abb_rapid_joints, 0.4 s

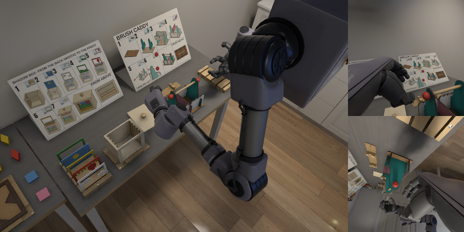R joints -2 18 92 93 -94 114, 378 -136 1019, 18 93 32, -37 36 -86, 31, tips 15 24 124, 23 70 125, 5 69 125, -11 40 66, -27 38 59. L joints -27 12 121 63 -30 -22, 391 170 1022, 39 -62 -69, -87 0 -49, 39, tips 15 -20 124, 23 -73 126, 5 -74 125, -11 -40 66, -27 -38 59. Torso joints 729. Base. Camera -137 674 1828, 41 -46 -79, -70 -72 5
T_ROB_R: MoveAbsJ [-1.8,18.3,91.6,93.0,-94.1,113.8], vmax, fine, tool0;
T_ROB_R: g_MoveTo 30.7;
T_ROB_R: Set_thumb [14.8,23.9,124.4];
T_ROB_R: Set_index [22.5,69.7,125.4];
T_ROB_R: Set_middle [5.0,69.5,125.2];
T_ROB_R: Set_ring [-11.3,40.3,66.0];
T_ROB_R: Set_little [-27.1,37.8,59.4];
T_ROB_L: MoveAbsJ [-27.1,11.6,121.1,63.4,-30.4,-21.9], vmax, fine, tool0;
T_ROB_L: g_MoveTo 38.6;
T_ROB_L: Set_thumb [15.1,-19.9,124.4];
T_ROB_L: Set_index [22.9,-73.5,125.5];
T_ROB_L: Set_middle [5.0,-73.6,125.2];
T_ROB_L: Set_ring [-11.3,-40.0,65.8];
T_ROB_L: Set_little [-27.0,-37.5,59.2];
Set_torso [729.4];
Set_base [0.0,0.0,0.0];

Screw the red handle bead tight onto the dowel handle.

Stop;
